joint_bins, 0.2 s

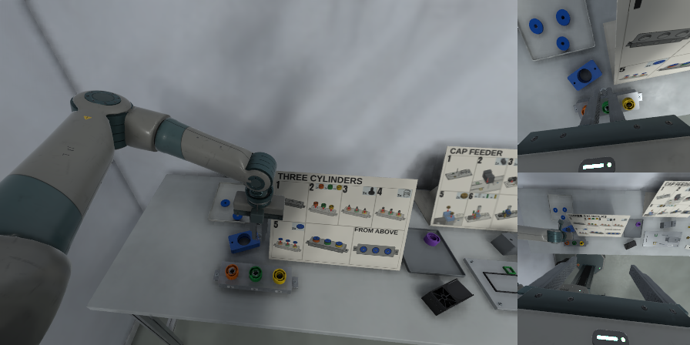R joints 145 29 -100 79 -45 115 -124, 487 -189 705, 0 0 -100, 0 -100 0, 128. L joints 92 28 -110 118 82 -72 94, 499 97 119, 1 0 -100, 7 -100 0, 17. Torso joints 828. Base. Camera 138 18 700, 73 16 -66, 22 -98 0

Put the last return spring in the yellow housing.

128 128 128 129 128 128 128 255 122 110 128 138 118 127 157 22 128 128 128 128
